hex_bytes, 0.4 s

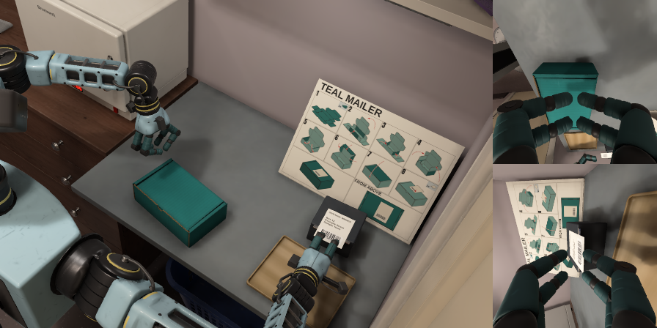R 286 1035 680, 46 32 83, -15 95 -28, 21, tips 18 -18 131, 19 19 131, -19 19 131, -19 -19 131. L -140 999 924, 18 97 -16, 68 0 73, 5, tips 18 10 109, 19 -10 109, -19 -10 109, -19 10 109. Base. Camera 1139, 7 74 67, 100 -9 0

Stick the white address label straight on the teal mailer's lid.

7F882198289B7F2808D298008008008008008008008008008008008007FC808805800800800F51800800800800800800800800800800800800800800800
